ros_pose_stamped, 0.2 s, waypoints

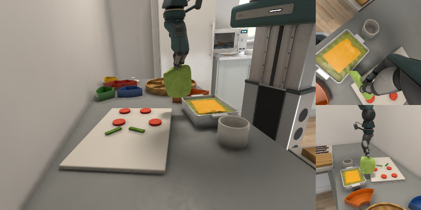R 430 -27 192, -18 -58 -80, 23 76 -60, 0, tips 16 43 125, 17 57 127, 6 44 67. Base. Camera 754 515 283, -39 -85 -36, -90 43 -4
pose: {position: {x: 0.4300, y: -0.0271, z: 0.1923}, orientation: {x: -0.141, y: -0.938, z: 0.314, w: 0.049}}
gripper: {position: 0.0000}
thumb: {thumb_x: 0.0156, thumb_y: 0.0428, thumb_z: 0.1253}
index: {index_x: 0.0165, index_y: 0.0569, index_z: 0.1265}
middle: {middle_x: 0.0063, middle_y: 0.0437, middle_z: 0.0667}
base: {forward: 0.0000, left: 0.0000, turn_left: 0.000}

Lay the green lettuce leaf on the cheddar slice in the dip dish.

pose: {position: {x: 0.4299, y: -0.0266, z: 0.1928}, orientation: {x: -0.145, y: -0.937, z: 0.315, w: 0.048}}
gripper: {position: 0.0005}
thumb: {thumb_x: 0.0161, thumb_y: 0.0524, thumb_z: 0.1224}
index: {index_x: 0.0178, index_y: 0.0474, index_z: 0.1236}
middle: {middle_x: 0.0063, middle_y: 0.0437, middle_z: 0.0665}
base: {forward: -0.0508, left: 0.0000, turn_left: 0.000}
